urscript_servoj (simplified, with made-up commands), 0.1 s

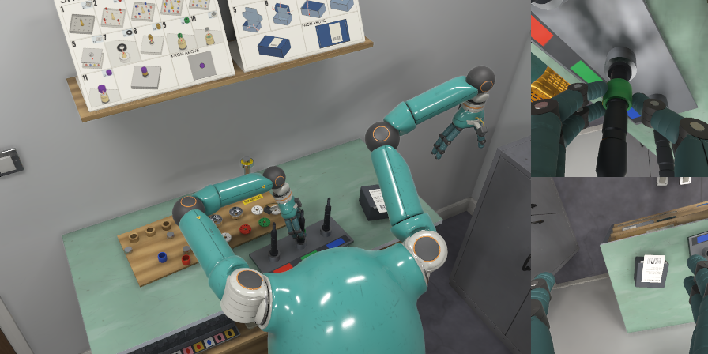R joints 134 23 78 88 61 115 -5, 341 -490 405, 0 0 -100, 0 100 0, 126, tips 0 -75 146, 12 74 147, -12 74 147. L joints 100 42 -77 96 -73 69 48, 430 -36 88, -19 -34 -92, 92 -40 -4, 22, tips 0 19 145, 12 -19 147, -12 -20 147. Torso joints 449. Base. Camera -671 374 1376, 72 -19 -67, -26 -96 -1
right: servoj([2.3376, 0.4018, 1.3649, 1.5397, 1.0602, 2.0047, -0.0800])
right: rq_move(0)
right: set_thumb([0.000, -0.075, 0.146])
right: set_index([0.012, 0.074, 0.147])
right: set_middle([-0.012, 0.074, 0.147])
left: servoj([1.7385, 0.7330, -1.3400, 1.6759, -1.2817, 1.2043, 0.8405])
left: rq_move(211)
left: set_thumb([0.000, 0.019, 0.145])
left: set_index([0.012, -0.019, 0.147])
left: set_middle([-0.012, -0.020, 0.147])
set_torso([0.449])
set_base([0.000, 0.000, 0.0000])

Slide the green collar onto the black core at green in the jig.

right: servoj([2.3360, 0.4015, 1.3664, 1.5395, 1.0609, 2.0042, -0.0794])
left: servoj([1.7096, 0.7211, -1.3570, 1.6697, -1.3109, 1.1780, 0.8343])
left: rq_move(241)
left: set_thumb([0.000, 0.010, 0.142])
left: set_index([0.012, -0.012, 0.144])
left: set_middle([-0.012, -0.012, 0.144])
